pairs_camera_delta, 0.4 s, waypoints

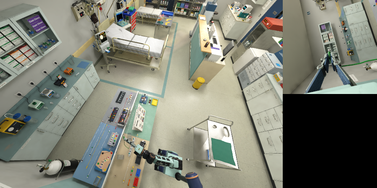R -150 444 968, -84 -48 25, -5 53 84, 10. Base. Camera 2764, 5 -54 -84

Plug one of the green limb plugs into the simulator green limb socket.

position x=+0 y=+0 z=+0 grip=-9 | base forward=-19 left=-7 turn_left=-1.7
